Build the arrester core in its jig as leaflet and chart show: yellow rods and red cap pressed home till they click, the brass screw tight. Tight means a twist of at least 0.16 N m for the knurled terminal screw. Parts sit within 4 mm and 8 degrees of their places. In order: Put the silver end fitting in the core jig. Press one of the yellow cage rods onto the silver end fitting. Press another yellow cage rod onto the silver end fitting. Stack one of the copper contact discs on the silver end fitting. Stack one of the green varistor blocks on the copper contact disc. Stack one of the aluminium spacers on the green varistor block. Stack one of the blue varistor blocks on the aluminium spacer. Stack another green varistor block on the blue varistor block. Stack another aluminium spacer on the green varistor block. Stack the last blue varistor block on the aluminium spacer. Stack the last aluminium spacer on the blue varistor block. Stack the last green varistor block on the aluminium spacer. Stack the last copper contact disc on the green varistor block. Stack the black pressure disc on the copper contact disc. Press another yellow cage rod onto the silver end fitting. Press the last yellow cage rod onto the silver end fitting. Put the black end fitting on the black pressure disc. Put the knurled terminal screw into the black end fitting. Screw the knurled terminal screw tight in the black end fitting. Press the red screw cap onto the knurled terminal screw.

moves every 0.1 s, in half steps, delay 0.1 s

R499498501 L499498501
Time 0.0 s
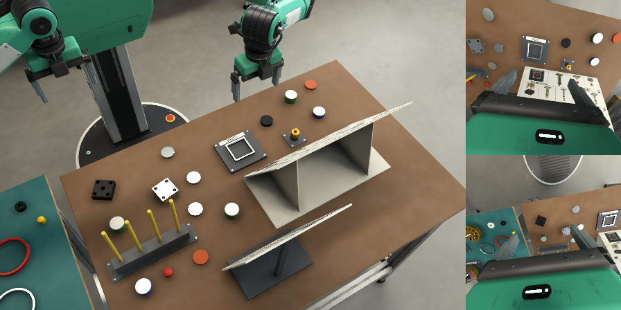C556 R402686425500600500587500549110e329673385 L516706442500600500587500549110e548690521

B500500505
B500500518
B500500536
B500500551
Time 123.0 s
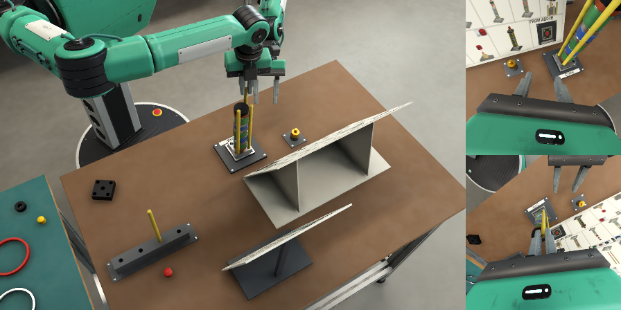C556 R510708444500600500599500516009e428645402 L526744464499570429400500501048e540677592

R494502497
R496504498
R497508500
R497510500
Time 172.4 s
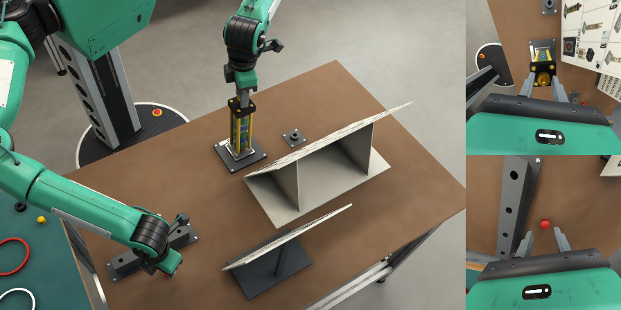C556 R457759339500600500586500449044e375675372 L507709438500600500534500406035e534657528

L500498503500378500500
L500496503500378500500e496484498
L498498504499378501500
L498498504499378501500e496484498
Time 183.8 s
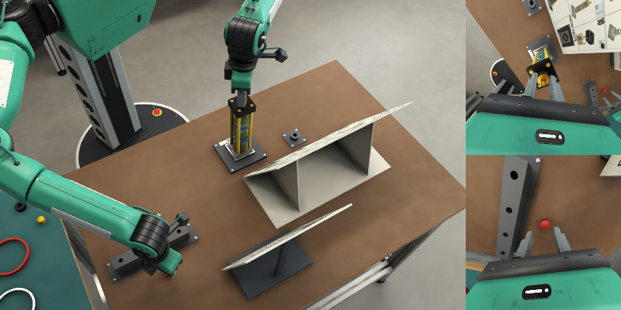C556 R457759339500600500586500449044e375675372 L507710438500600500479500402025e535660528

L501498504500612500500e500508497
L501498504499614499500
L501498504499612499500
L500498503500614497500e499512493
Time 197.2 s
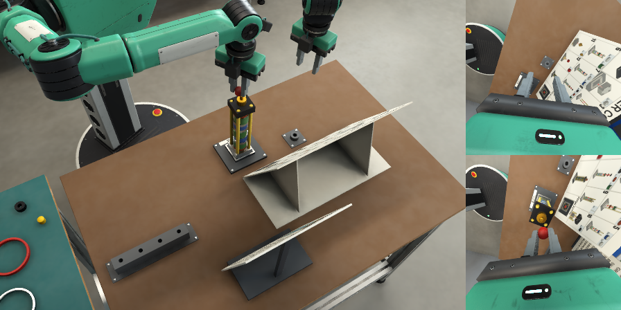C556 R505696434500600500586500450021e420641397 L553706465500600499575500434042e542659558

R497514503e504504502 L497498500
hold
hold
hold
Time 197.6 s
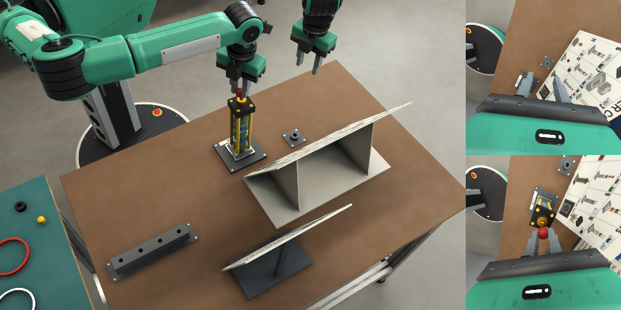C556 R506698435500600500586500450021e420641398 L553706465500600499575500434042e542659558

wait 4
R494500497 L494498497
hold
hold
hold
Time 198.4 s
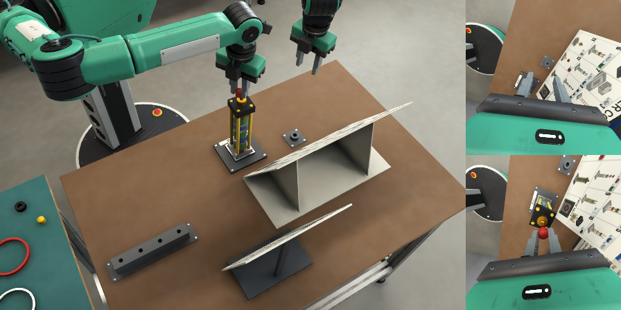C556 R505699434500600500586500450021e420641397 L552706465500600499575500434042e542659558

hold
R499498501
R500502506
R500504508
R501506510
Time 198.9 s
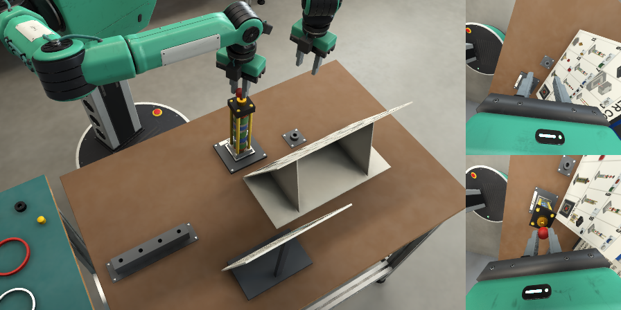C556 R506699435500600500586500450021e420641398 L552706465500600499575500434042e542659558

R503506509
R501506507
R500504506
R498504504
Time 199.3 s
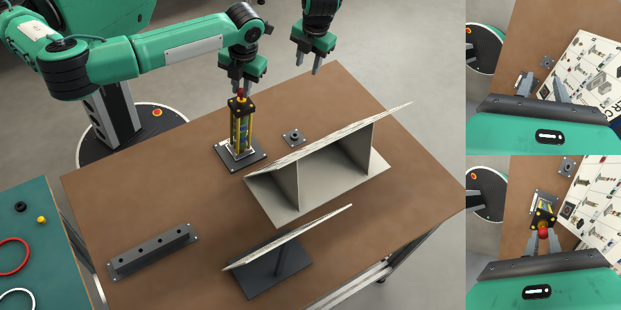C556 R507701436500600500586500450021e422642398 L552706465500600499575500434042e542659558

R497504503
R496504501
R497502500
R497502500
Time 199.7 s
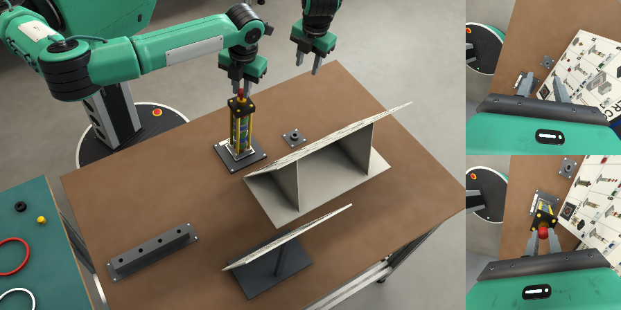C556 R507702437500600500586500450021e422643398 L552706465500600499575500434042e542659558

R497502500
R497504500
R496506498
R496508498
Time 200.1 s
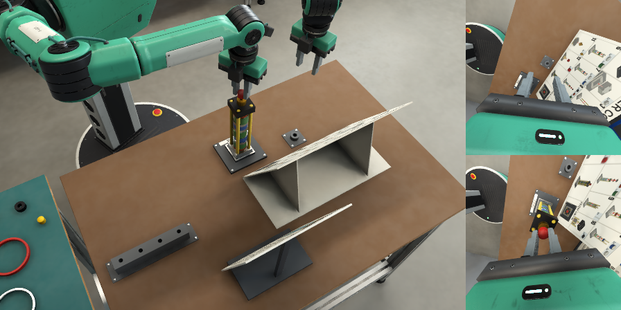C556 R507703437500600500586500450021e422643398 L552706465500600499575500434042e542659558

R497510500
R497510500
R497510500
R497512500
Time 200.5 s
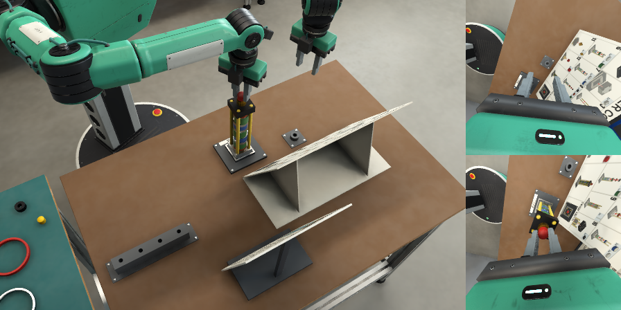C556 R507705437500600500586500450021e422644398 L552706465500600499575500434042e542659558

R497516500
R497498500
hold
hold
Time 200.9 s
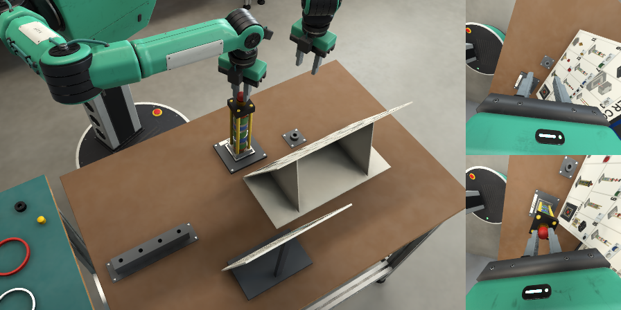C556 R507705437500600500586500450021e423644398 L552706465500600499575500434042e542659558

hold
hold
hold
R496498498500500500518
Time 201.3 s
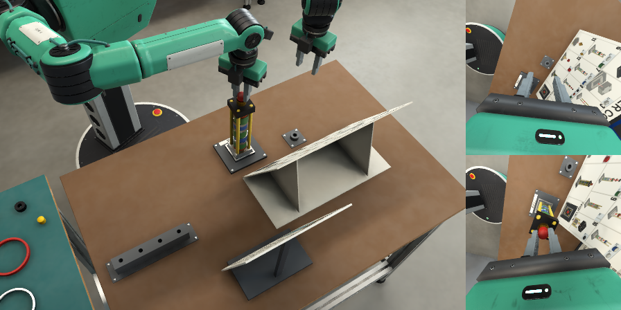C556 R507705437500600500586500450021e423644398 L552706465500600499575500434042e542659558

hold
R497498500
hold
hold
hold
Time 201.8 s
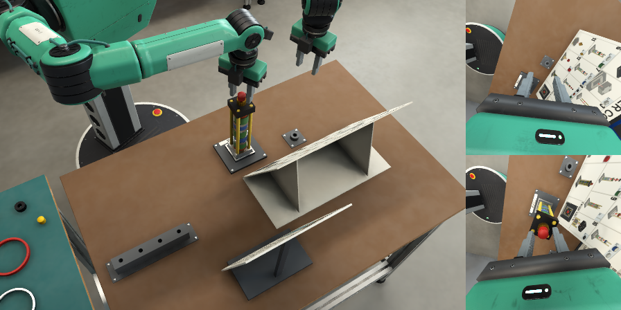C556 R507705437500600500586500450039e423644398 L552706465500600499575500434042e542659558

R497478500
R494460500
R480446499
R462446497
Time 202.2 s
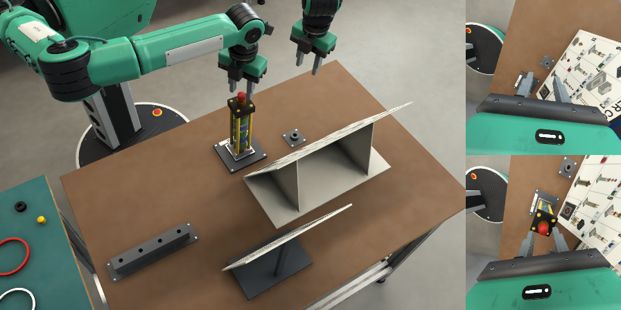C556 R506700437500600500586500450039e422643398 L552706465500600499575500434042e542659558

R435462492
R413480489
R404490489
R410492492
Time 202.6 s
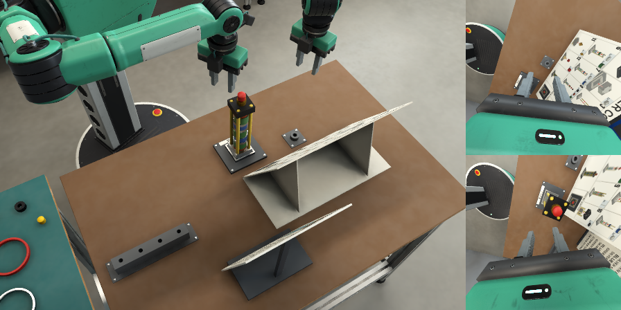C556 R492693435500600500586500450039e412638393 L552706465500600499575500434042e542659558

R429494495e450492476
R452496496
R475498499
R490498501
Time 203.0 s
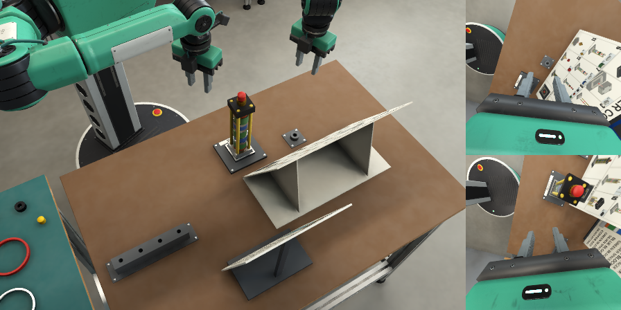C556 R480692434500600500586499450039e400636387 L552706465500600499575500434042e542659558

hold
hold
R497498500
hold
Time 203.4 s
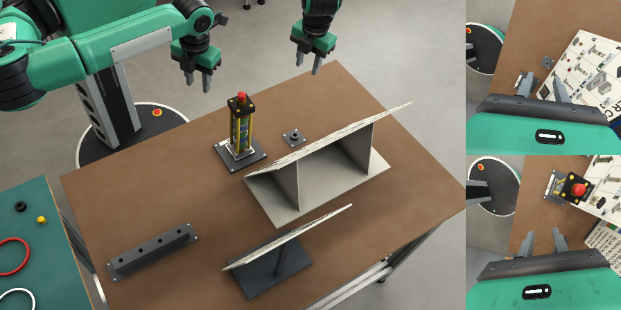C556 R479692434500600500587500450039e400636387 L552706464500600500575500434042e542659558

hold
hold
hold
hold
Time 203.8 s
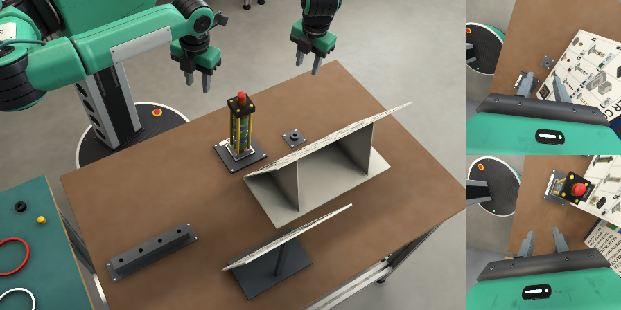C556 R479692434500600500587500450039e400636387 L552706464500600500575500434042e542659558

hold
hold
hold
hold
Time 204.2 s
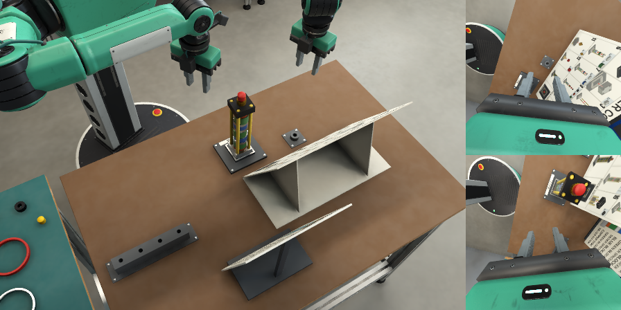C556 R479692434500600500587500450039e400636387 L552706464500600500575500434042e542659558

done
